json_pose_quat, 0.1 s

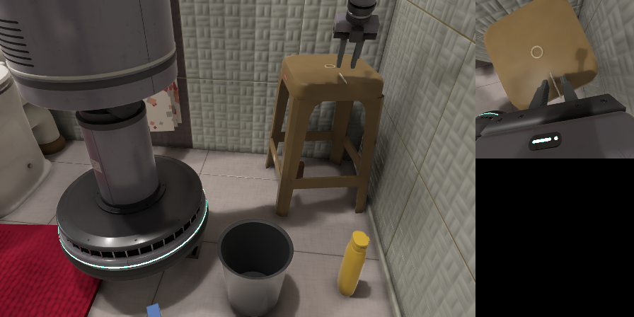R 566 -377 565, 30 15 -94, 44 -90 0, 30. Camera -413 -675 897, 67 48 -58, 58 -81 0
{"arm": {"position": [0.566, -0.377, 0.565], "rotation": [0.039, -0.959, -0.224, -0.168], "gripper": 0.030}}

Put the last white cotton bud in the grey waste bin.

{"arm": {"position": [0.566, -0.377, 0.545]}}
